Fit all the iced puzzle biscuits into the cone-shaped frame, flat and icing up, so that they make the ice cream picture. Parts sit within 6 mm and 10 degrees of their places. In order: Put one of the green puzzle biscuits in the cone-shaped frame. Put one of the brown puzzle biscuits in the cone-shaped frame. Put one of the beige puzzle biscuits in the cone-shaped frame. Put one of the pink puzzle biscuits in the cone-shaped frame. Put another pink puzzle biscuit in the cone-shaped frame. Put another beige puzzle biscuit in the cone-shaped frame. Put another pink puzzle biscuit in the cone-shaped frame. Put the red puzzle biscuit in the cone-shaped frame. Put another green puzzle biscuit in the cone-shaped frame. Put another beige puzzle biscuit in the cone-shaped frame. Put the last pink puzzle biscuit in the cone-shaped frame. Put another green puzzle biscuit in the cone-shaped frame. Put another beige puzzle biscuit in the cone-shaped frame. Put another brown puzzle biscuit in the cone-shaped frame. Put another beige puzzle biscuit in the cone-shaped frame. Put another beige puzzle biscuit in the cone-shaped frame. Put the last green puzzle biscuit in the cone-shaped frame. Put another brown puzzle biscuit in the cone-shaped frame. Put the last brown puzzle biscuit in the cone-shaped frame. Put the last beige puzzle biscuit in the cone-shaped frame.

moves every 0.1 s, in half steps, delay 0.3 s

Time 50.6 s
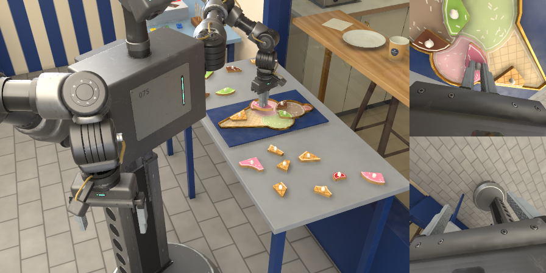C538 R450668394500600500400500507110e389596407 L555763645500600500421500439012e508659663

L500520500
L500514500
hold
L500502500
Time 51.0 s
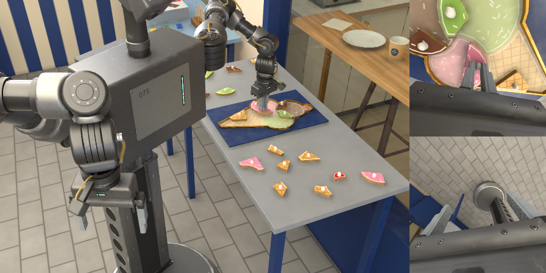C538 R450668394500600500400500507110e389596407 L555768645500600500421500439012e509661663

hold
hold
L500500500500500500507
hold
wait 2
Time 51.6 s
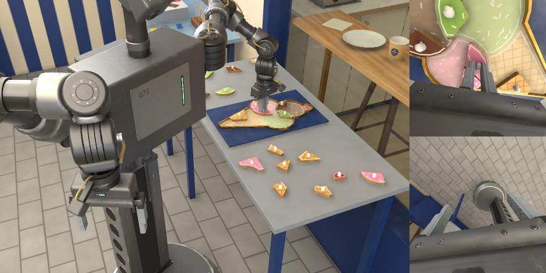C538 R450668394500600500400500507110e389596407 L555769645500600500421500439012e509662663

L500494500
L500482500e496494500
L500470496e494490500
L502462490
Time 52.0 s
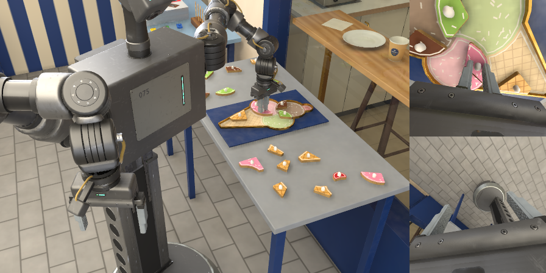C538 R450668394500600500400500507110e389596407 L555768645500600500421500439019e509662663

L508462474500498500500
L513466456500496500500
L523474430500494500500
L529482408500492502500e568504487
